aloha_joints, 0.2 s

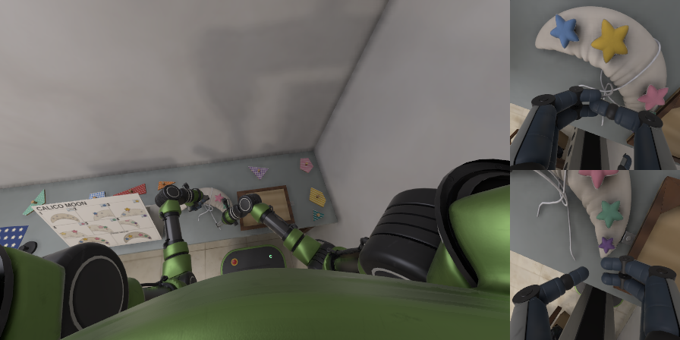R joints -39 -8 90 49 -65 84, 322 91 76, 13 22 -97, 43 -89 -14, 15, tips 0 -17 130, 12 16 131, -12 15 131. L joints 13 -10 96 40 -81 95, 410 229 86, -1 0 -100, 39 -92 -1, 0, tips 0 2 126, 12 -1 128, -12 -1 129. Torso joints 766. Base. Head -8 62. Camera 96 -8 993, 46 -7 -88, -14 -99 0
[0.234, -0.174, 1.672, 0.692, -1.412, 1.653, 0.00, 0.000, 0.002, 0.126, 0.012, -0.001, 0.128, -0.012, -0.001, 0.129, -0.688, -0.148, 1.565, 0.861, -1.129, 1.472, 0.12, 0.000, -0.017, 0.130, 0.012, 0.016, 0.131, -0.012, 0.015, 0.131, 0.766, 0.000, 0.000, 0.000, -0.139, 1.082]

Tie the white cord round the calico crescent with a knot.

[0.167, -0.125, 1.617, 0.691, -1.348, 1.709, 0.00, 0.000, -0.011, 0.116, 0.012, 0.011, 0.121, -0.012, 0.011, 0.121, -0.688, -0.148, 1.565, 0.861, -1.130, 1.472, 0.12, 0.000, -0.017, 0.130, 0.012, 0.016, 0.131, -0.012, 0.015, 0.131, 0.766, 0.000, 0.000, 0.000, -0.138, 1.082]
